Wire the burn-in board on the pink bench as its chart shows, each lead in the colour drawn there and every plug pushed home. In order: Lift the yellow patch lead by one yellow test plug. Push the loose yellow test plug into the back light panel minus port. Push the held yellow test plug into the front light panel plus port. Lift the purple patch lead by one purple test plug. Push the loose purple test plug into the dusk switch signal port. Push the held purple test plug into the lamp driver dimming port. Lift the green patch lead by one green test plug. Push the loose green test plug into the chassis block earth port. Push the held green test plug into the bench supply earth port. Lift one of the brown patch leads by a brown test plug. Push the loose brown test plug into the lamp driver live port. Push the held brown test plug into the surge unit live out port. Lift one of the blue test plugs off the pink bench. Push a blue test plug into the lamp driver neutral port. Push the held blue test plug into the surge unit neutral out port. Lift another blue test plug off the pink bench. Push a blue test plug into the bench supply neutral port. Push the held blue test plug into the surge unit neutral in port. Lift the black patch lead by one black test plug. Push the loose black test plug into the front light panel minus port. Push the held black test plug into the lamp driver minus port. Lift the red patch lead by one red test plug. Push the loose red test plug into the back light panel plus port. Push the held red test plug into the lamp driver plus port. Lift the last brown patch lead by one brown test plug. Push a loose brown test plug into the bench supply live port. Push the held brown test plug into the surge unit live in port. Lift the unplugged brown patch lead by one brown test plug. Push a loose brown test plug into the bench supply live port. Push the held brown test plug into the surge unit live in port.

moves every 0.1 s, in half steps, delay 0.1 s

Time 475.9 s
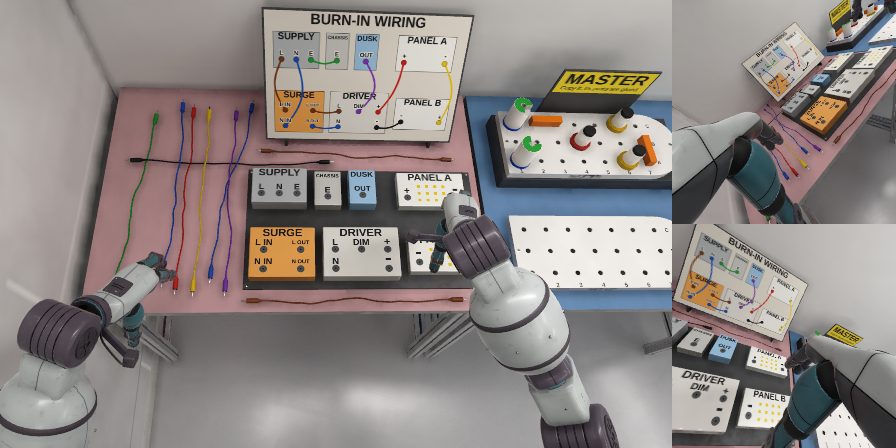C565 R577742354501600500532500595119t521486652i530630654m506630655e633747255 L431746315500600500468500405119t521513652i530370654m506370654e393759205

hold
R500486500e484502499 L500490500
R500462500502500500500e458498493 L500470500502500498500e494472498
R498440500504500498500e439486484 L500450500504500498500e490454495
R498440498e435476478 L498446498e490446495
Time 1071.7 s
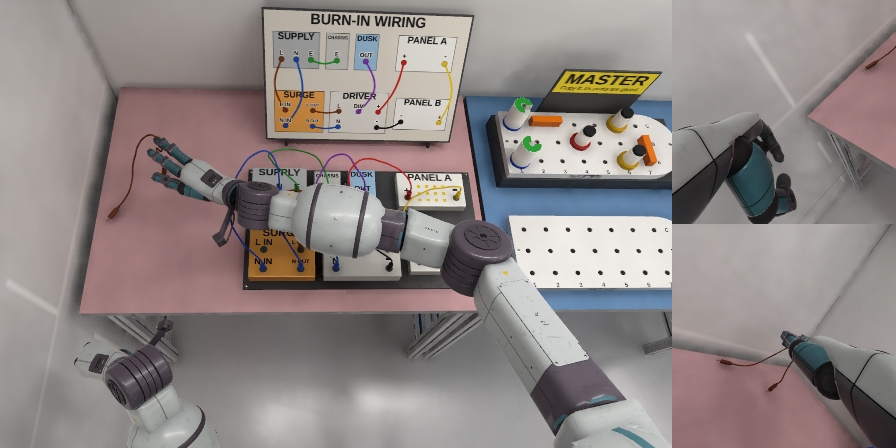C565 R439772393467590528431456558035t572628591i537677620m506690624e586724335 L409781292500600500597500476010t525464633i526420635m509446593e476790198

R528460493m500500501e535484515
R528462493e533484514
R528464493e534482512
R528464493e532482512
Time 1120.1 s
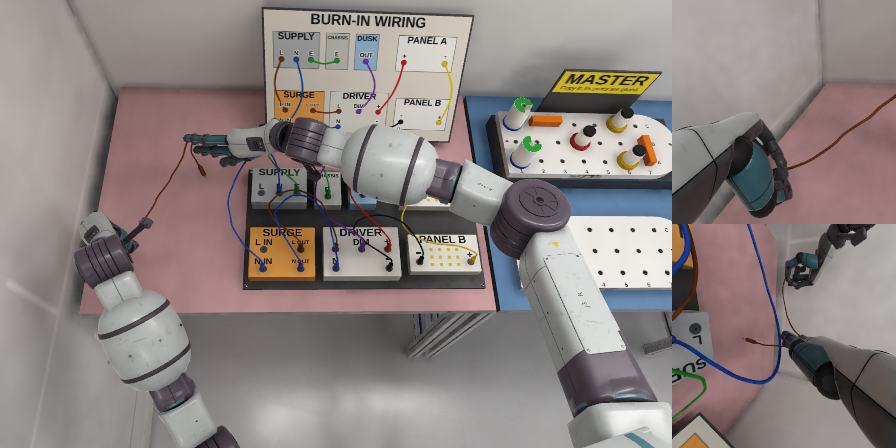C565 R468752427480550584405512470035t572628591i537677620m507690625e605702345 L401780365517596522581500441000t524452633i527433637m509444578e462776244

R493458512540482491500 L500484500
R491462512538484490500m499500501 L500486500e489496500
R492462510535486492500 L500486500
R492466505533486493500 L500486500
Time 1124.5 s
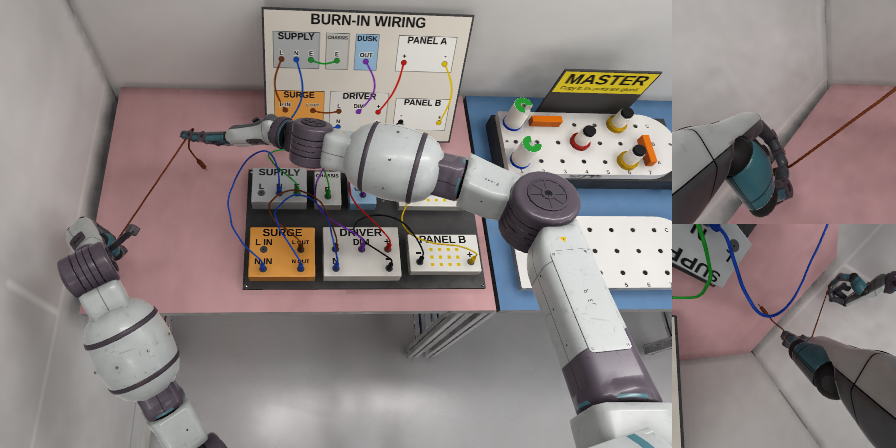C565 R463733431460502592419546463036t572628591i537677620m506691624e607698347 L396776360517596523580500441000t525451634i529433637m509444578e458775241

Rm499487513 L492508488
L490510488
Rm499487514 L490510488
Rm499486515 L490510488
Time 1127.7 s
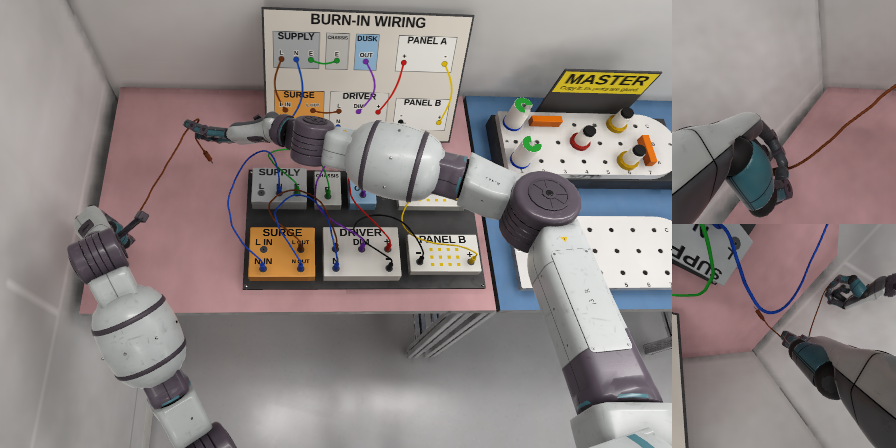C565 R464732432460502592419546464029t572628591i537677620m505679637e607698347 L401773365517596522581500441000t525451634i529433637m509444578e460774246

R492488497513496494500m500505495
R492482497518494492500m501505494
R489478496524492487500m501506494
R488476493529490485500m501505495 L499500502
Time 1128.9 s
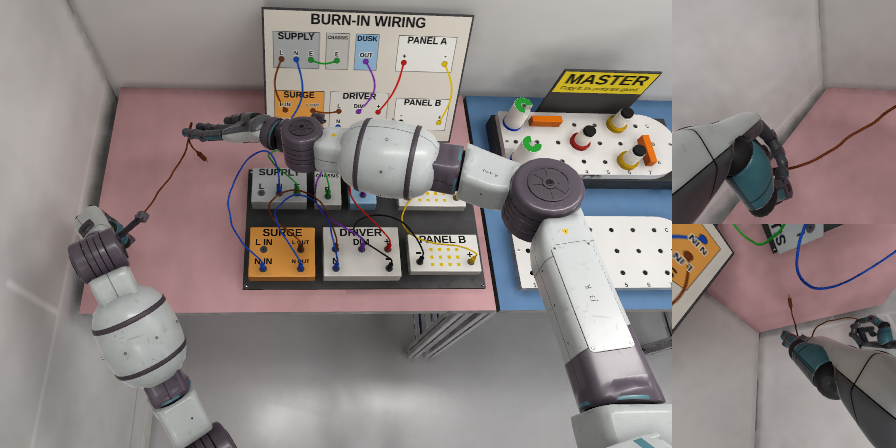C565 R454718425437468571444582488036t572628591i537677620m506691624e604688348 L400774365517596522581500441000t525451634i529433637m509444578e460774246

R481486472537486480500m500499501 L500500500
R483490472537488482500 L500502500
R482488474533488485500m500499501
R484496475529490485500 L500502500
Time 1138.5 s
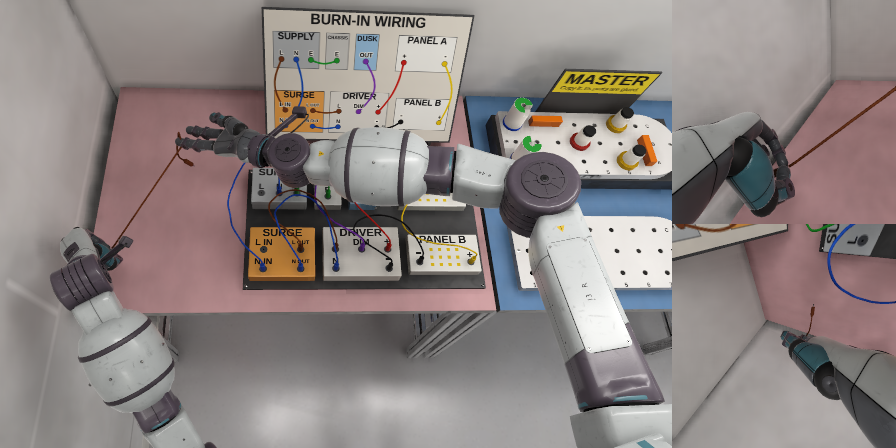C565 R444714409418458538462591518035t572628591i537677620m505691624e601684348 L393780355517596523580500440000t528452634i530433637m509444578e458777237

L485514482
Rm525487510
hold
Rm526487510
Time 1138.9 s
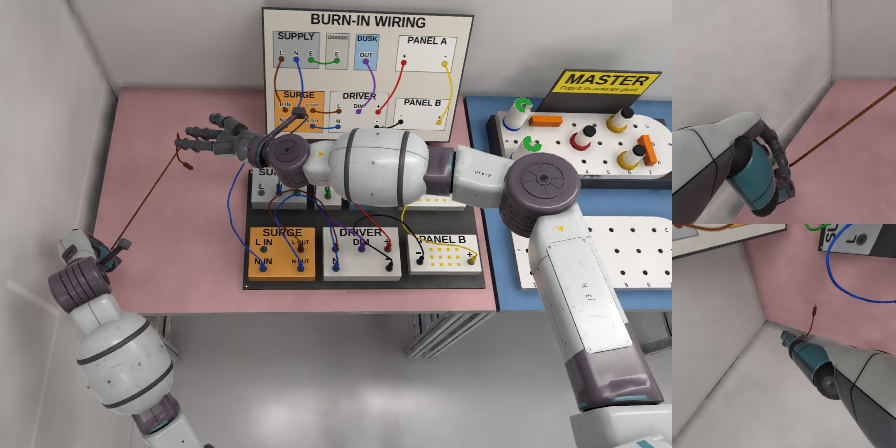C565 R443714408418458538462591518035t572628591i537677620m505690625e601685348 L392780354517596523580500440000t528452634i530433637m509444578e457777236

hold
hold
Rm526487509
hold
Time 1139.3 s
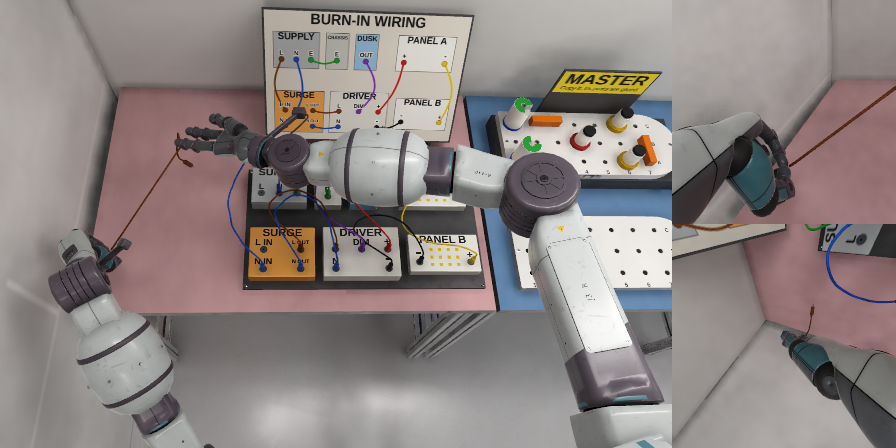C565 R444714408418458538462591518035t572628591i537677620m505690625e601685348 L392780354517596523580500440000t528452634i530433637m509444578e457777236

hold
hold
Rm527487509
hold
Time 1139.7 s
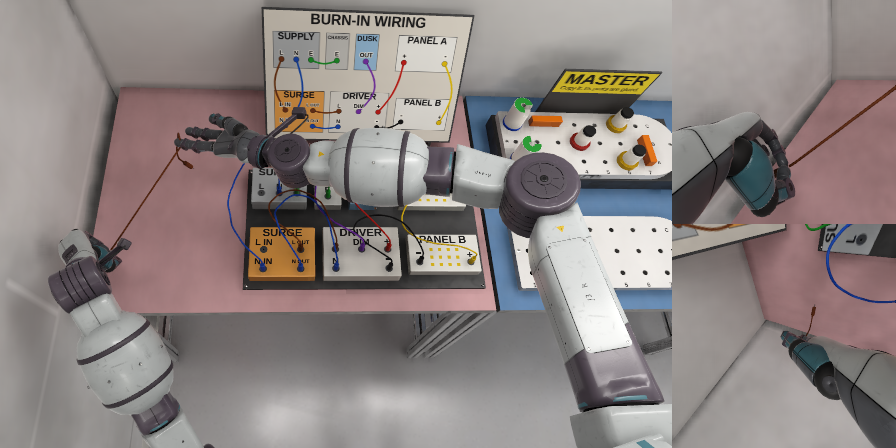C565 R444714408418458538462591518035t572628591i537677620m505689625e601685348 L392780354517596523580500440000t528452634i530433637m509444578e457777236

hold
Rm527488509
hold
hold
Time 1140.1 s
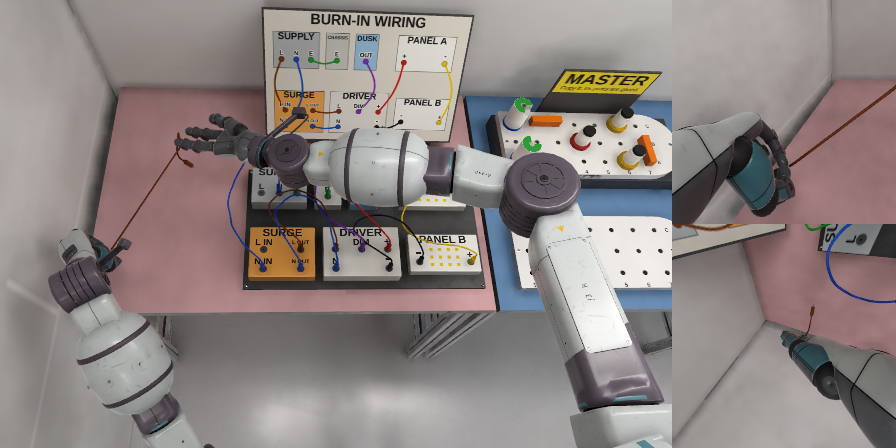C565 R443714408418458538462591518035t572628591i537677620m506690625e601685348 L392780354517596523580500440000t528452634i530433637m509444578e457777236

hold
L494508493
Rm528486510 L499504502
L505500508
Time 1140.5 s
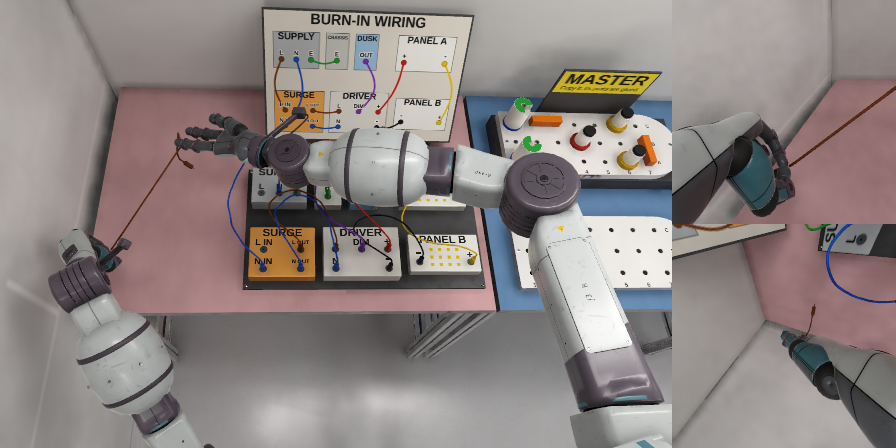C565 R444714408418458538462591518035t572628591i537677620m506690625e601685348 L392780355517596523580500440000t528452634i530433637m509444578e457777236

L507500511
Rm523488507 L508498512
Rm520490506 L508496514
Rm517492505 L510494514
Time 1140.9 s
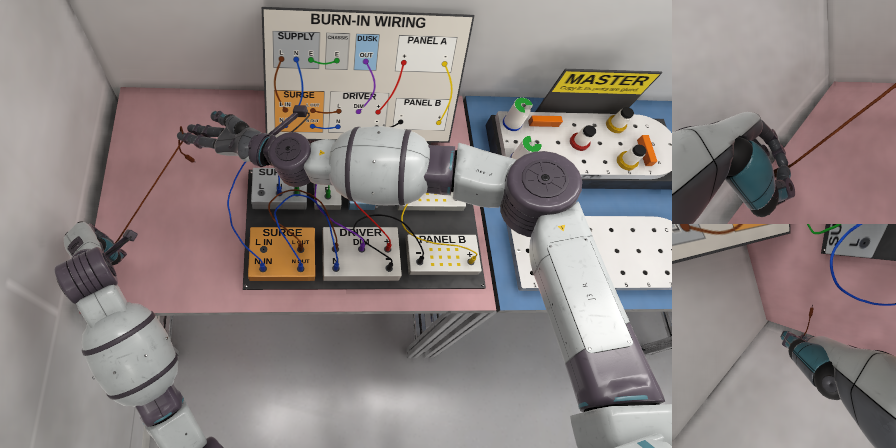C565 R444714410418458538463591520033t572628591i537677620m514686629e601684348 L395778358517596523580500440000t528452634i530433637m509444578e458776239

Rm514495503 L509494516
Rm511496503 L513494518
Rm508497501 L515492518
Ri500501498m509496502 L514490520
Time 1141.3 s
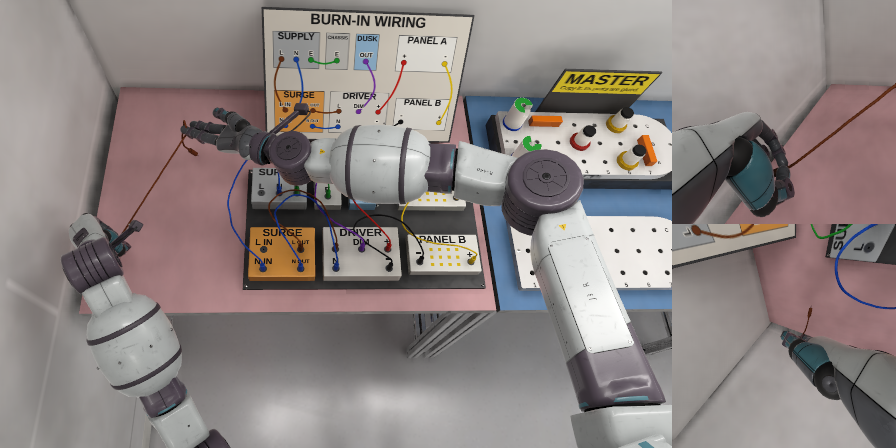C565 R445713411417459538465591523032t572628591i538677620m519685630e601682348 L398776362517596522581500441000t527451634i529433637m509444578e459775243

Rm506497502 L514488520
Ri499500500m503500500 L515490518
Rm499501500 L513492516
Rm497501499 L507494511
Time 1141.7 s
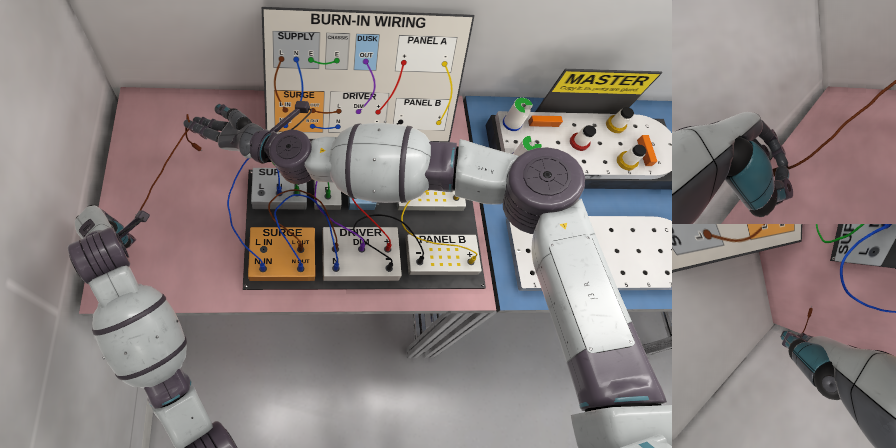C565 R446712412417459537467591526032t572628591i539678619m523683632e601681348 L401774366517596522581500441000t525451634i529433637m509444578e460774246

Rm496501499
Rm495503497
Rm492505495
Rm490505495
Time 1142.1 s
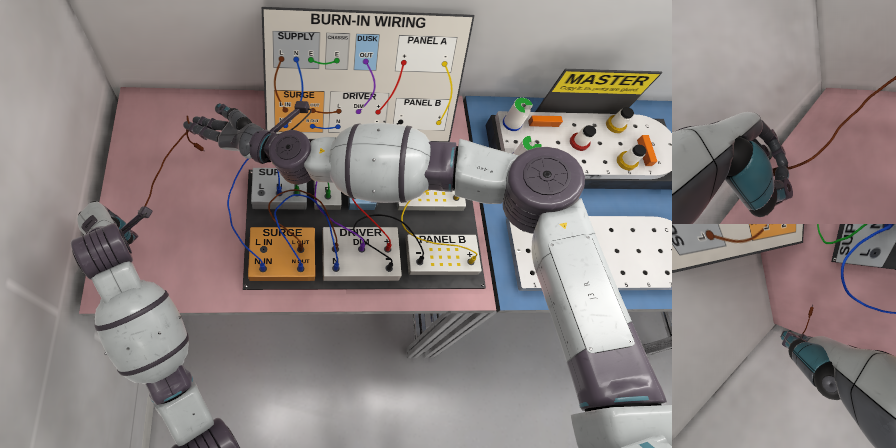C565 R445713411417459537467591527033t572628591i538677620m518685630e601681348 L402773367517596522581500441000t525451634i529433637m509444578e460773248

Rm490503496
Rm492502498
Rm495501499
Rm497500500
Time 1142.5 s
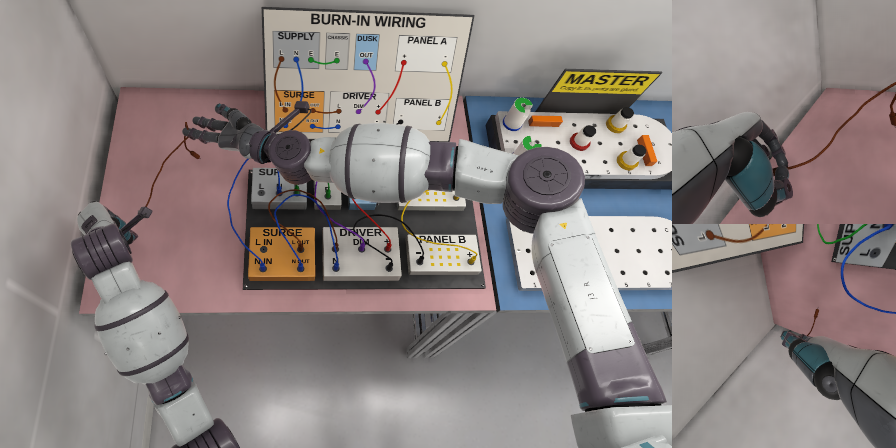C565 R445713411417459537467591527035t572628591i538677620m506691624e601681348 L402773367517596522581500441000t525451634i529433637m509444578e460773248

Rm499499501
Rm500499501
Rm501499501
Rm501499502
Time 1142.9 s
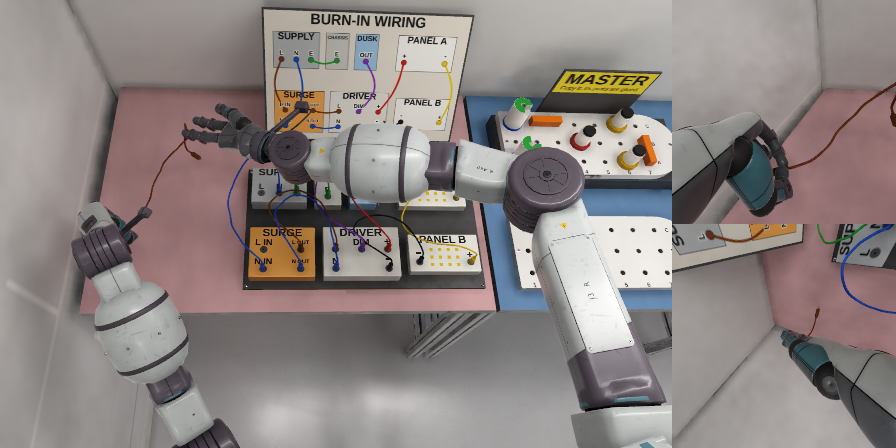C565 R445712411417459537467591527035t572628591i538677620m503691624e601681348 L402773367517596522581500441000t525451634i529433637m509444578e460773248

Rm502499501
Rm502499501
hold
Rm501500501
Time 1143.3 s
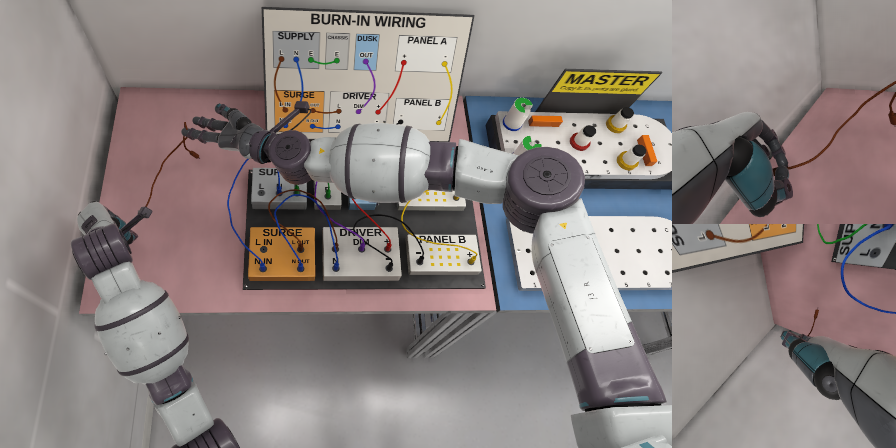C565 R445712411417459537467591527035t572628591i538677620m506689626e601681348 L402773367517596522581500441000t525451634i529433637m509444578e460773248

hold
hold
hold
Rm500500499
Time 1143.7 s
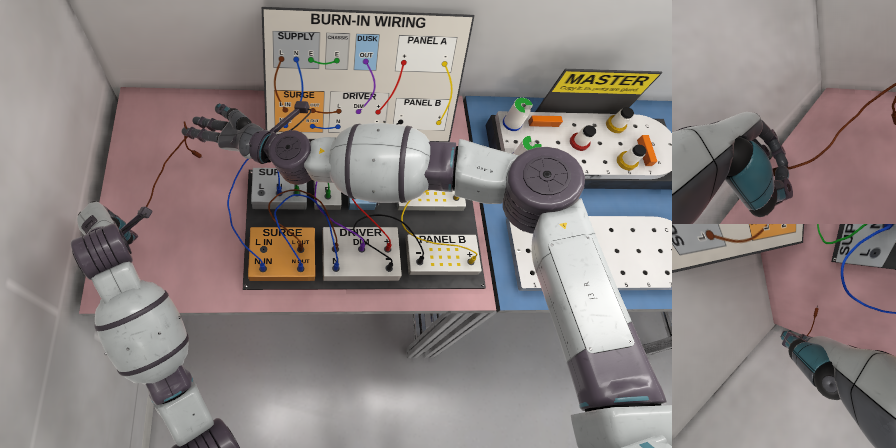C565 R445713411417459537467591527035t572628591i538677620m507690626e601681348 L402773367517596522581500441000t525451634i529433637m509444578e460773248

hold
Rm500500499
hold
hold
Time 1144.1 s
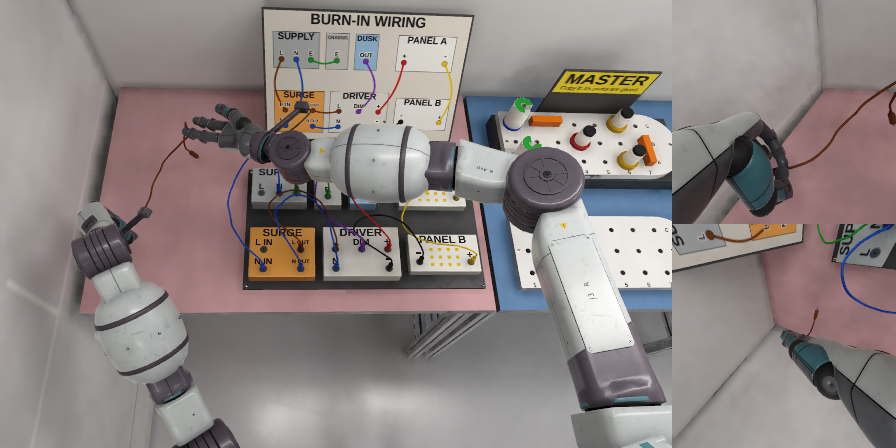C565 R445713411417459537467591527035t572628591i538677620m507690625e601681348 L402773367517596522581500441000t525451634i529433637m509444578e460773248

R500500500498500499500
R500498500496502500500 L501500498
R500498500494504500500 L499500497502502501500
R502498501491506501500 L500500496
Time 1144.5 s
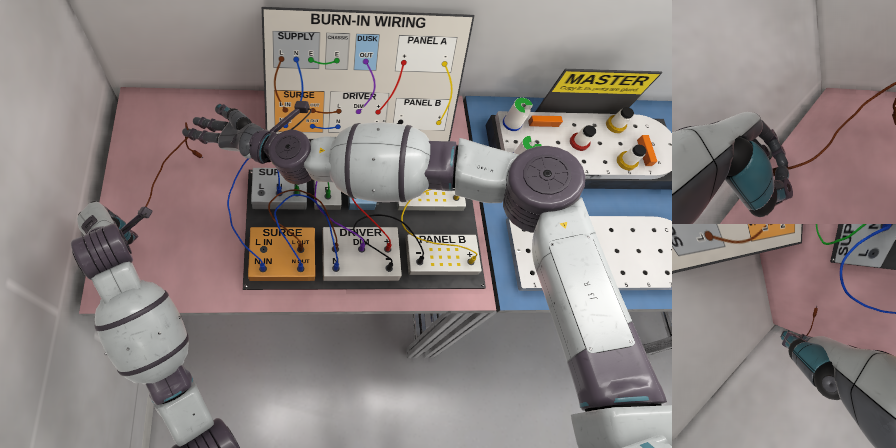C565 R446712412417459538467591526035t572628591i538677620m507690625e601680348 L402773367517596522581500441000t525451634i529433637m509444578e460773248

R502496501491508501500m499500501 L498500493502502501500
R503498499487508501500 L498500493504500501500
R503498499485510501500 L499500491504502501500
R504494500482512502500 L499500491504502501500
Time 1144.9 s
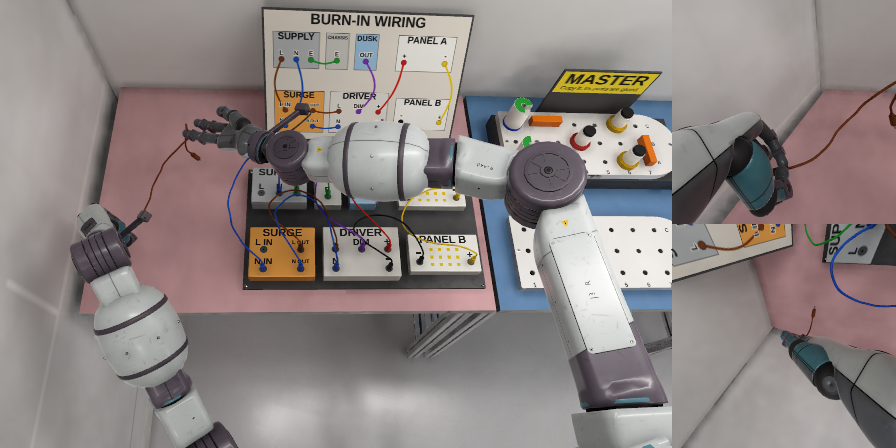C565 R446712412419462545468592521035t572628591i538677620m506690625e600676348 L401773366516596524580502440000t525451634i529433637m509444578e460774246

R504496500478514501500m500499500 L499500491504502501500
R504498500477516500500 L500502489504502501500
R504496500474516501500 L499500487506502502500
R506498500471518502500m501500500 L497500486506502502500
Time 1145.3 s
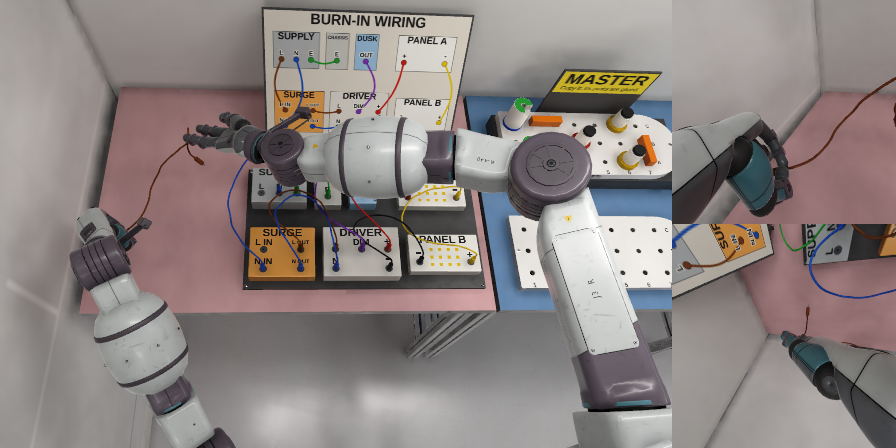C565 R447712412424468557468594511035t572628591i538677620m506689626e597668347 L401773365515595526579504439000t525451634i529433637m509444578e461776243

R509498499470520502500m501500500 L497502486506504502500
R511500500470522502500 L499500487508504503500
R511500500468522501500 L497500484508504501500
R513504499465522502500 L498502482508504501500
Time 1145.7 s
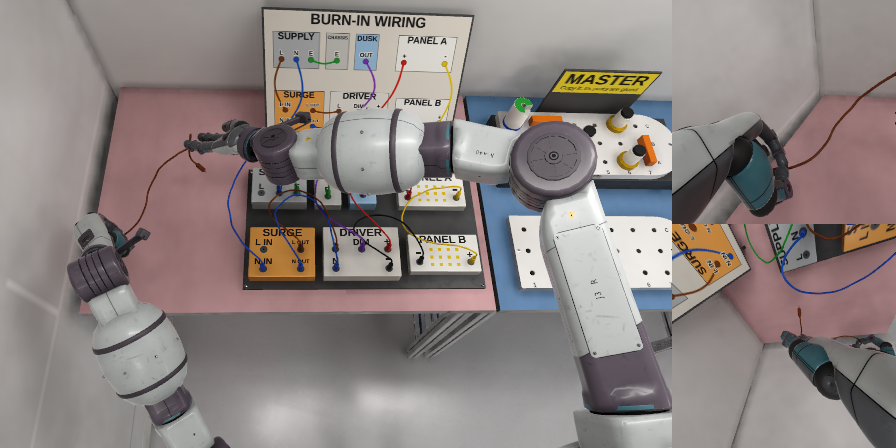C565 R450712413434480572467594496035t572628591i538677620m507689626e594658346 L401773362514594530577508437000t525451634i529433637m509444578e461778239

R516502497463524501500 L497498484508504503500
R518508496461526503500 L500500483508504503500
R519510494461526503500m499500500 L498502482508504503500
R520512492459526502500 L498502482508504503500
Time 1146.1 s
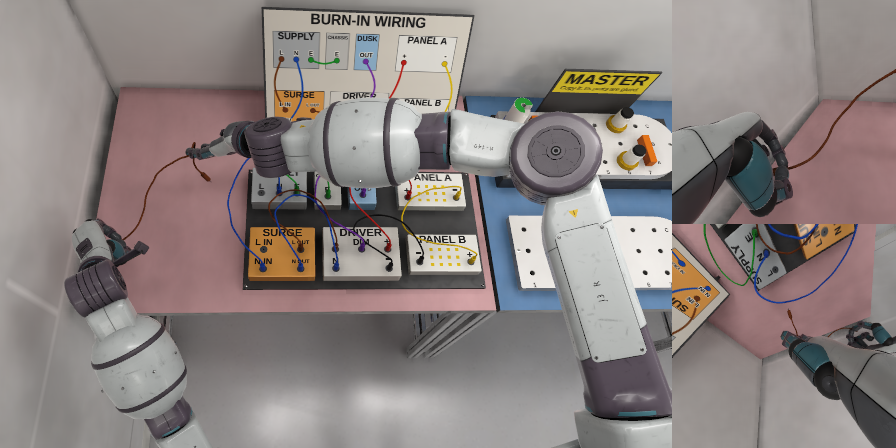C565 R453714413447499585463590478035t572628591i538677620m507689626e590649343 L400773359514593535576513436000t525451634i529433637m509444578e462780233

R521512491459528502500 L497500484508504503500
R521512489458528504500 L498500482509504503500
R524516487456528503500 L498500482509504503500
R525518484456528503500 L498502482510504502500
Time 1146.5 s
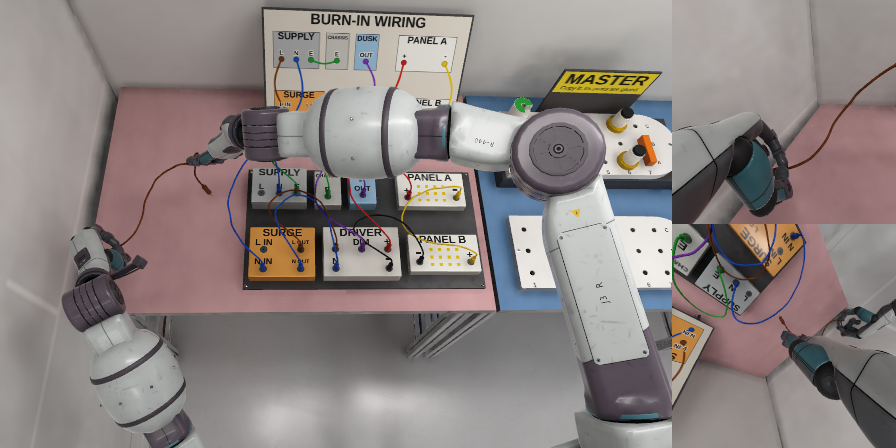C565 R459717411464523590455581461035t572628591i538677620m506689626e589646342 L400773355513591540573518435000t525451634i529433637m509444578e463782228

R527520480456528503500 L498498482510504502500
R527522478456530503500e503514503 L498500482509504503500
R528522476456530503500e505516504 L500500483508506503500
R528520472456530503500e507518505 L500500483509506503500
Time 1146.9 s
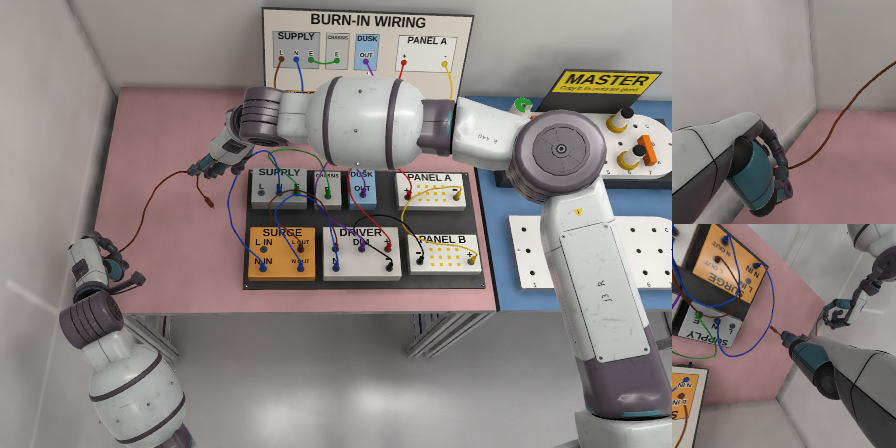C565 R465723407480550584445565448035t572628591i538677620m506689626e590649343 L399773352512588545571524434000t525451634i529433637m509444578e464784222

R528526470454530502500m500501500e510524508 L499502480509504503500
R527524467456528503500 L500500483510504502500
R528522465458528504500 L499498485508504503500
R527520461459528502500 L501496485508504503500
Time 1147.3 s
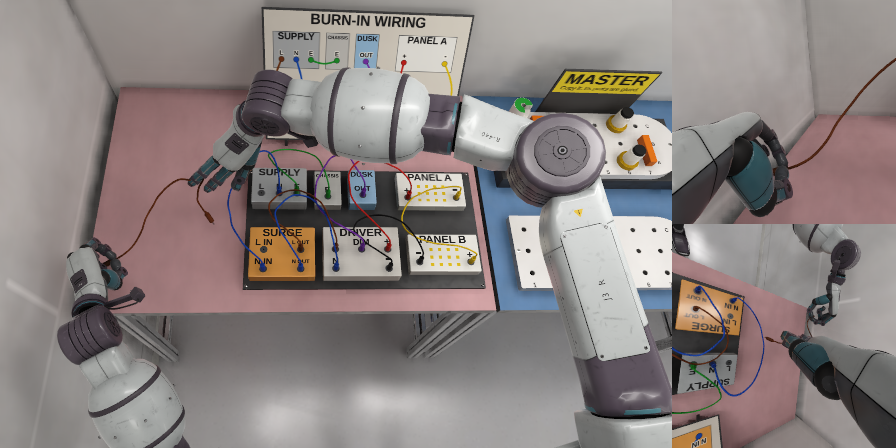C565 R471728400495573568432547444035t572628591i538677620m506691625e592653345 L399773348512586550568530433000t525451634i529433637m509444578e465785216

R525520460459528502500m500499501 L501498485509504503500
R522520457459526502500m500499500e519522505 L499500485509504503500
R520518456461526503500e521520506 L499500485508504503500
R520514456463526503500e523520506 L501500485508504503500
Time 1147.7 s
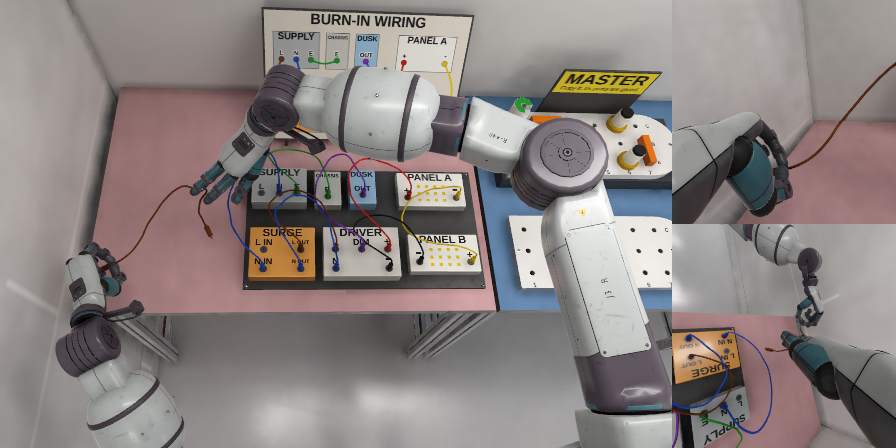C565 R476733390504590544421530447035t572628591i538677620m506689627e596658346 L399772346511583555566535433000t525451634i529433637m509444578e466786211

R520516456463524503500m500501499e525524507 L501500485508504501500
R518514458465522502500 L500498487508504501500
R515510459467522503500 L500496487508504503500
R515510459470520502500 L500498489506504502500
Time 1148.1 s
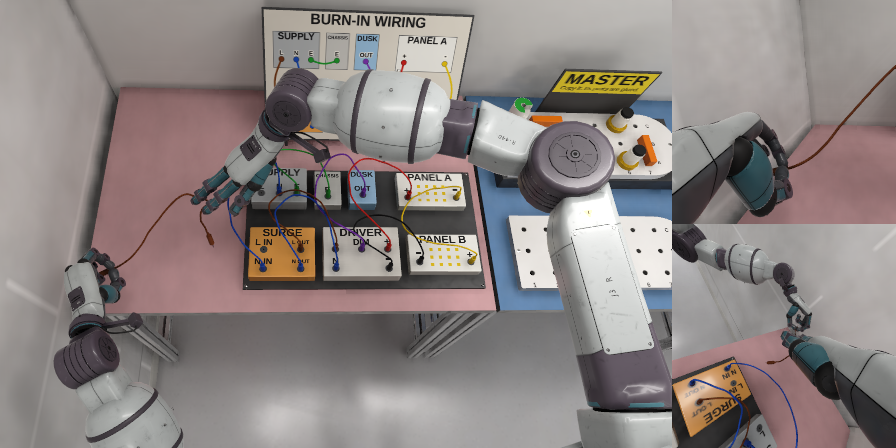C565 R480736380507598519412515455035t572628591i538677620m506690625e601662347 L400772343512580559563540433000t525451634i529433637m509444578e466787206

R513510460470518502500 L502500490506504502500
R511506464471518502500 L502498490506504502500
R511504466473516503500e525514503 L502498490506502502500
R508506467478514502500 L501498492504502501500
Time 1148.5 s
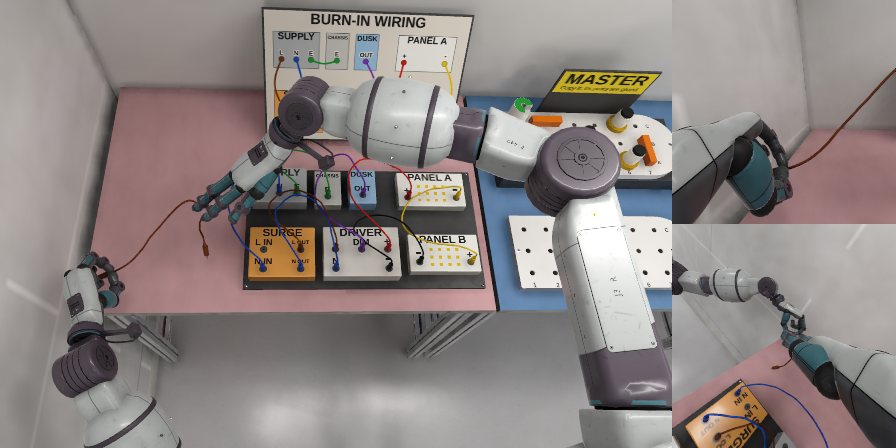C565 R483738371507600498406506466035t572628591i538677620m506690626e606666348 L400771341512578562561544433000t525451634i529433637m509444578e466787202

R507504470480514501500 L503500492504502500500
R506504472480512501500 L500500494504502501500
R505502476483510500500 L500502494504502501500
R504500482487508501500
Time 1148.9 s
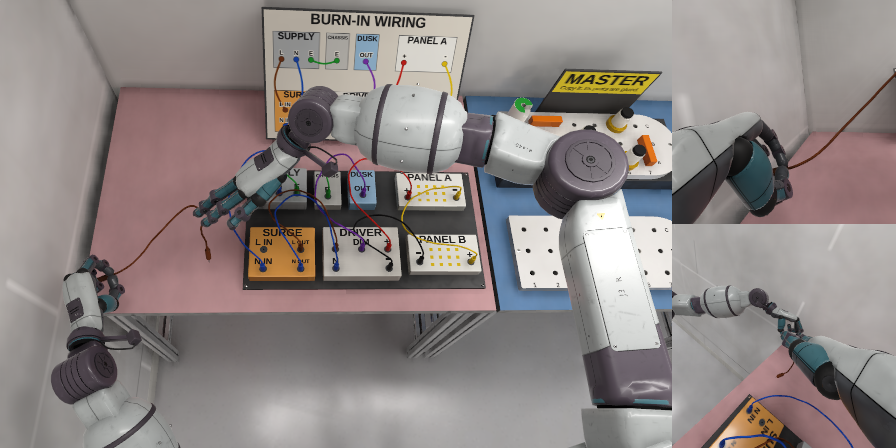C565 R484739364505598482403500475035t572628591i538677620m506690626e611669349 L400771339512576564559546434000t525451634i529433637m509444578e466787199

R503500486489506502500 L501500496
R504502489491506501500 L501498496502500501500
R501502492
L500500500
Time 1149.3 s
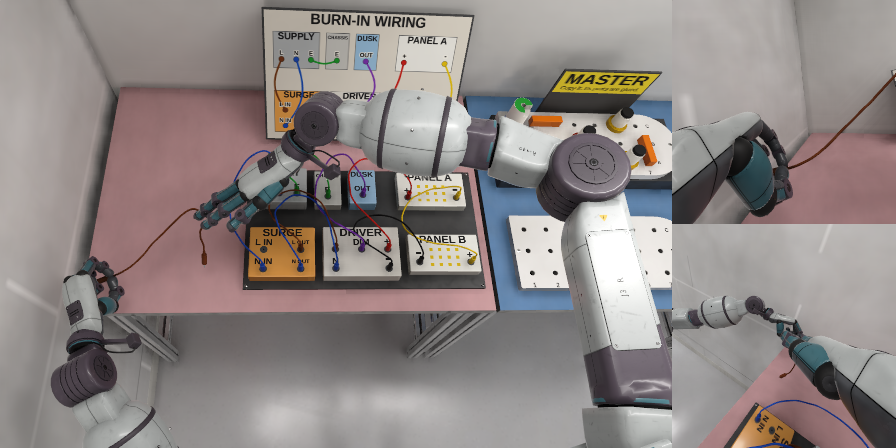C565 R485739360503597474402498480035t572628591i538677620m506690626e613671349 L400771339512575565559547434000t525451634i529433637m509444578e466787198

R499500497
hold
hold
hold
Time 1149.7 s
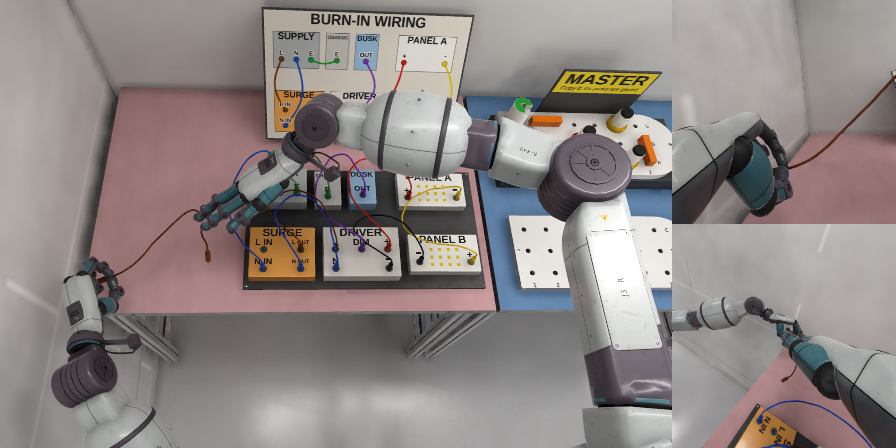C565 R485739359503596474402498480035t572628591i538677620m506690626e613671349 L400771339512575565559548435000t525451634i529433637m509444578e466787197

hold
hold
L494502498
L491506497
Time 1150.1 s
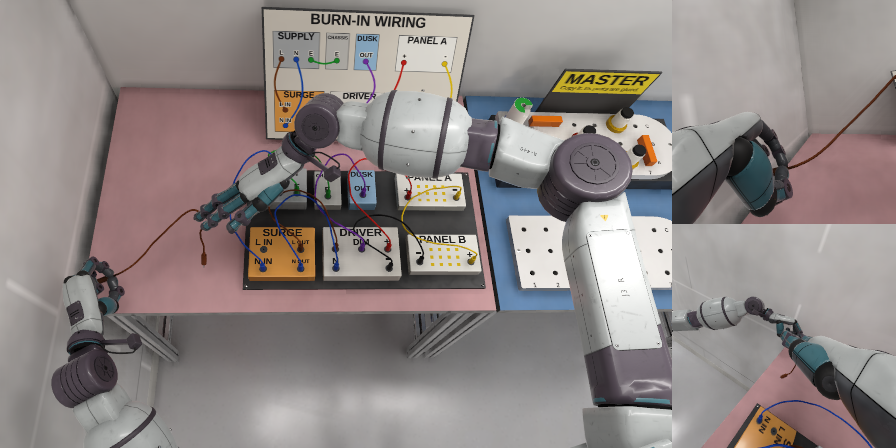C565 R485739360503596474402498480035t572628591i538677620m506690626e613671349 L400771339512575565559548435000t525451634i529433637m509444578e466787197

L488508493
L489508494
L487508495
L487508495
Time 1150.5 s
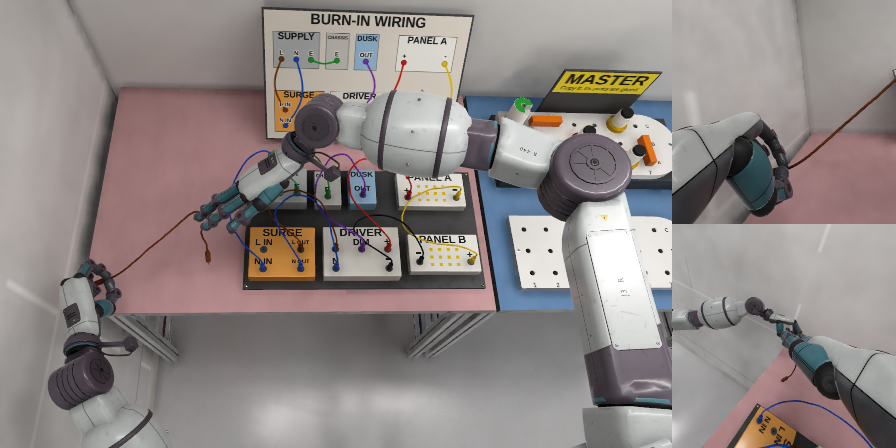C565 R485739360503596474402498480035t572628591i538677620m506690626e613671349 L398772338512575565559548435000t525451634i529433637m509444578e465786196

L487508495
R501496503499502502500 L488510493
L486510493
L486512493
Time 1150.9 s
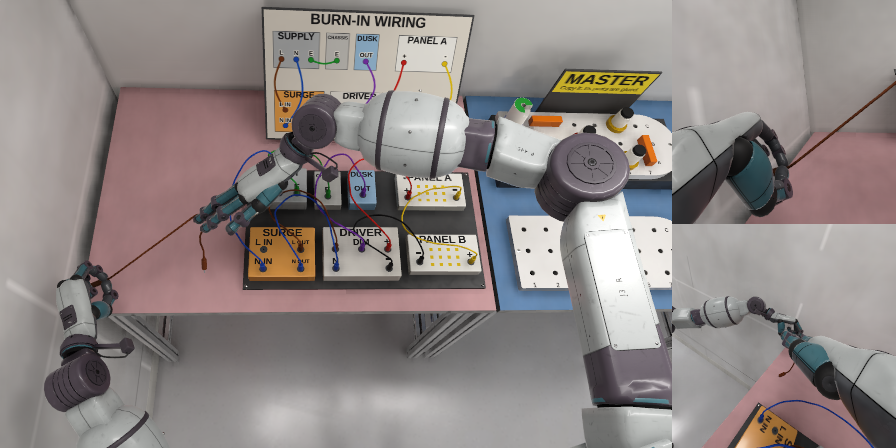C565 R485740359505596474402499479035t572628591i538677620m507690626e612671349 L396773337512575565559548435000t525451634i529433637m509444578e464786196

L487510495
hold
Rm499500500
hold
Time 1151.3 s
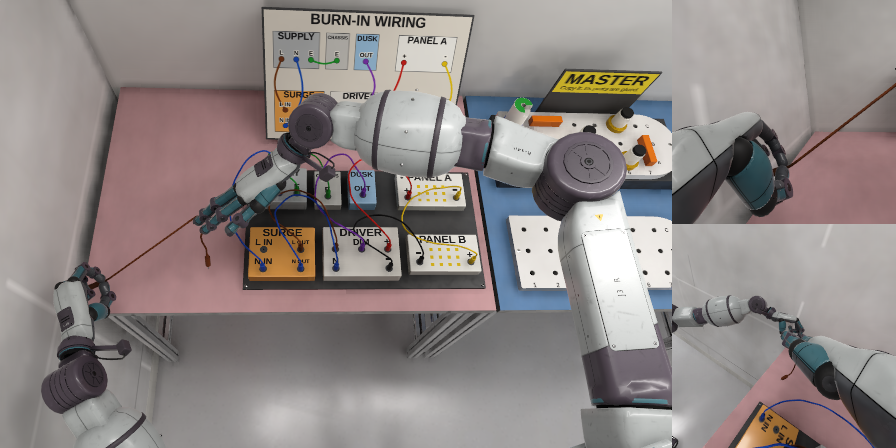C565 R484740359507596474402501479035t572628591i538677620m507690626e611670349 L395774337512575565559548435000t525451634i529433637m509444578e463786195

hold
L491508495
L486510493
R504494506 L484512492
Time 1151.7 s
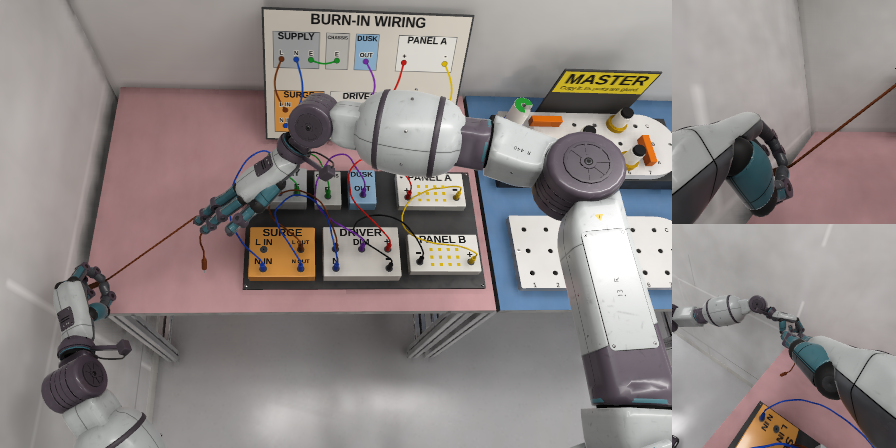C565 R485740359507596474402502479035t572628591i538677620m507690626e610670349 L395774337512575565559548435000t525451634i529433637m509444578e463786195

Rm498500500 L484514492
L486512493
hold
Rm498499501
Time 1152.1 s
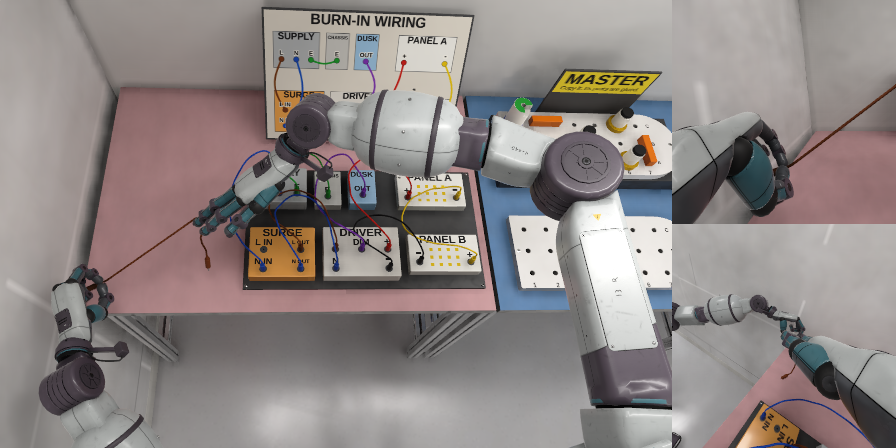C565 R484740359509596474403503478035t572628591i538677620m507690625e609670349 L393775336512575565558548435000t526451634i529433637m509444578e463785194

hold
hold
hold
hold
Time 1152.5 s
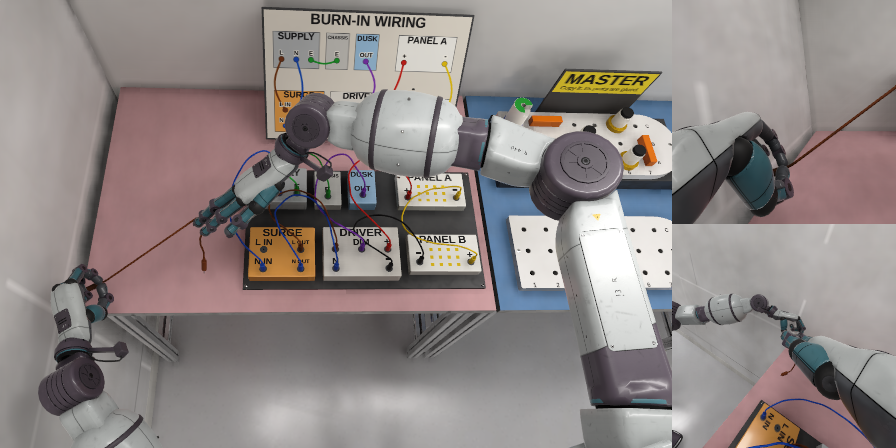C565 R484740359509596474403503478035t572628591i538677620m506690625e609670349 L393775336512575565558548435000t526451634i529433637m509444578e462785194

Rm499499502
hold
hold
hold
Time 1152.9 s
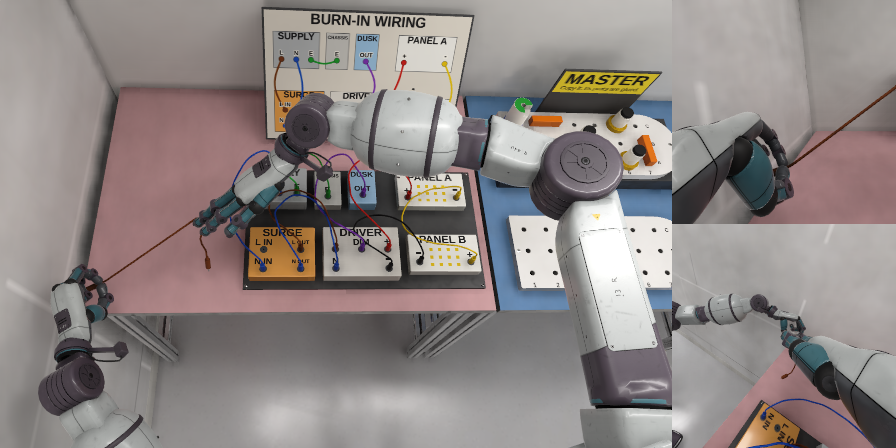C565 R484740359509596474403503478035t572628591i538677620m506690626e609670349 L393775336512575565559548435000t526451634i529433637m509444578e462785194

hold
hold
Rm498499500
hold
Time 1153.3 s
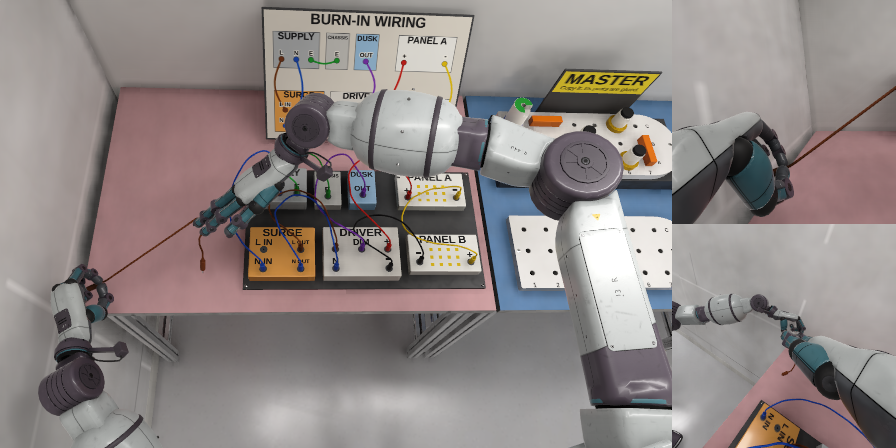C565 R484740359509596474403503478035t572628591i538677620m506690626e609670349 L393775336512575565559548435000t526451634i529433637m509444578e462785194

hold
hold
Rm499499501
hold
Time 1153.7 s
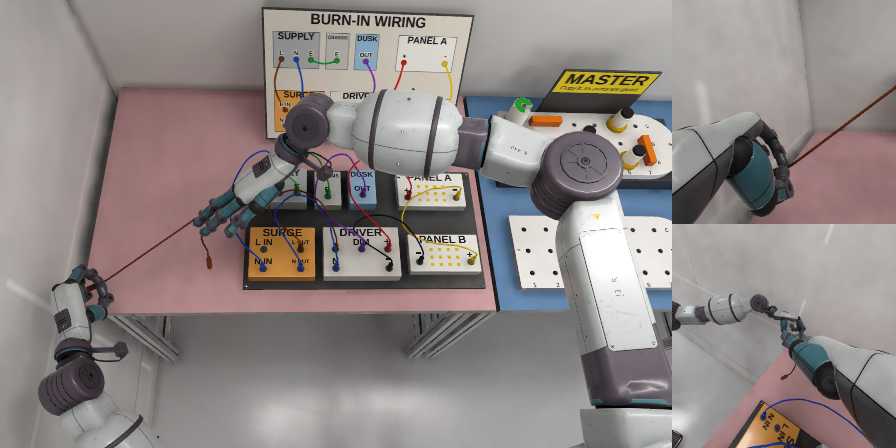C565 R484740359509596474403503478035t572628591i538677620m506690625e609670349 L393775336512575565559548435000t526451634i529433637m509444578e462785194

hold
L487512495
Rm499499502 L485512494
L484514492
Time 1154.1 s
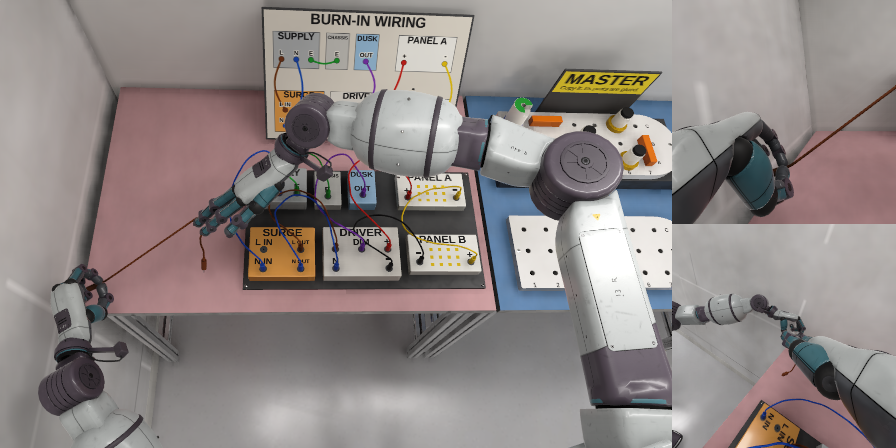C565 R484740359509596474403503478035t572628591i538677620m506690625e609670349 L393775336512575565559548435000t526451634i529433637m509444578e462785194

L484514492
Rm499498502
hold
hold
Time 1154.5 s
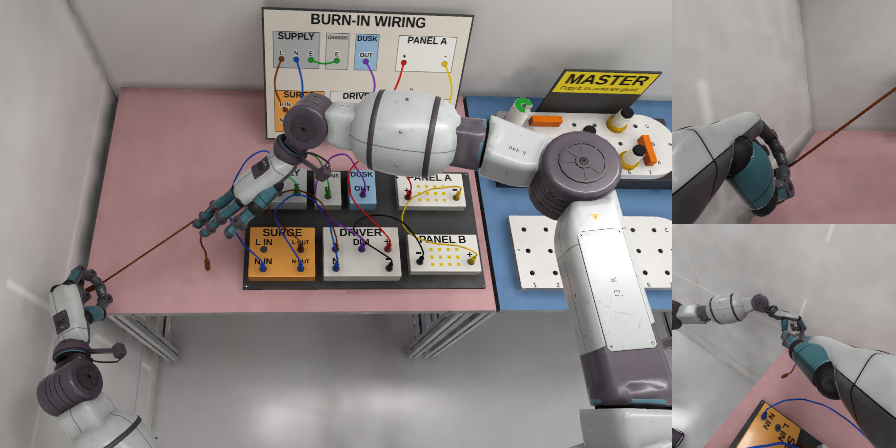C565 R484741358510596474403504477035t572628591i538677620m506690626e608670348 L392776336512575565559548435000t527451634i530433637m509444578e462785194

hold
hold
hold
hold
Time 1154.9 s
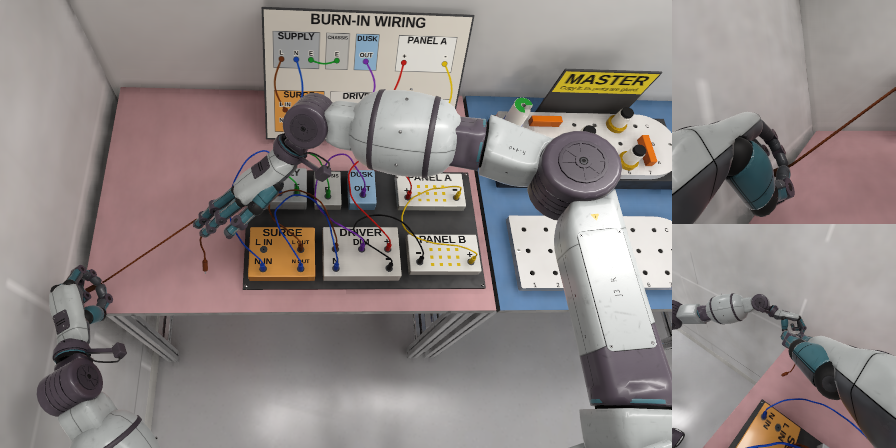C565 R484741358511596474403504477035t572628591i538677620m506690625e608669348 L392776336512575565559548435000t527451634i530433637m509444578e462785194

hold
hold
hold
hold
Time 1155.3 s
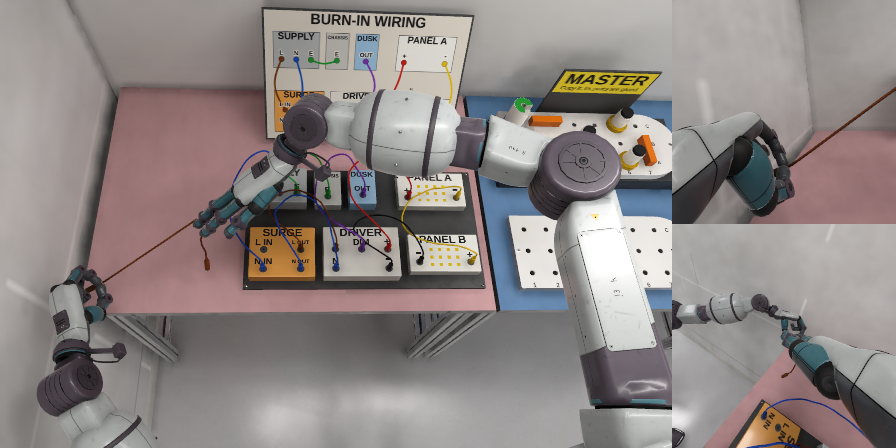C565 R484741358511596474403505477035t572628591i538677620m506690625e608669348 L392776336512575565559548435000t527451634i530433637m509444578e462785194

hold
hold
hold
hold
